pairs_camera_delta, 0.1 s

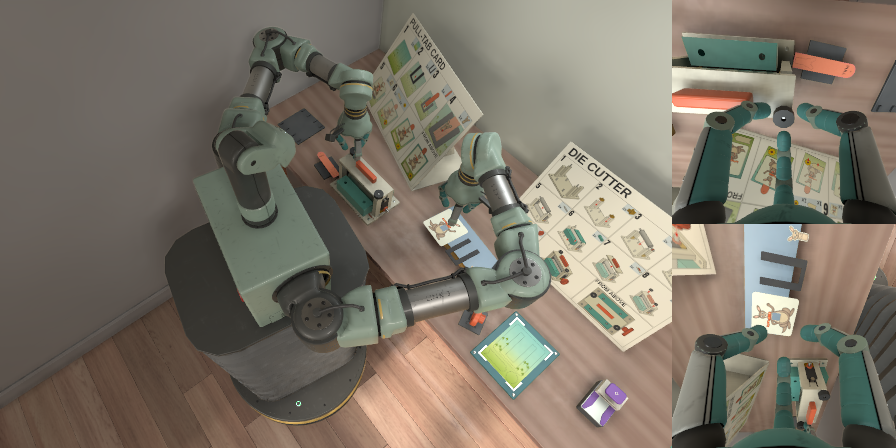R 308 -35 1095, 1 49 87, -99 13 -6, 44, tips 0 -30 146, 26 15 147, -26 15 147. L 53 -222 1245, 1 49 87, -95 -28 17, 36, tips 0 26 146, 23 -13 147, -23 -13 147. Base. Camera 1110, -1 -49 -87

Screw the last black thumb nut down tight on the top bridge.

R: position x=+0 y=+0 z=+0 grip=+1 thumb thumb_x=+0 thumb_y=+0 thumb_z=+0 index index_x=+0 index_y=+1 index_z=+0 middle middle_x=+0 middle_y=+0 middle_z=+0 | L: position x=+0 y=+2 z=+3 rotation rx=+0.0 ry=+0.1 rz=+0.1 grip=-10 thumb thumb_x=+0 thumb_y=-8 thumb_z=+0 index index_x=-7 index_y=+4 index_z=+0 middle middle_x=+8 middle_y=+5 middle_z=+0 | base forward=+0 left=+0 turn_left=+0.0
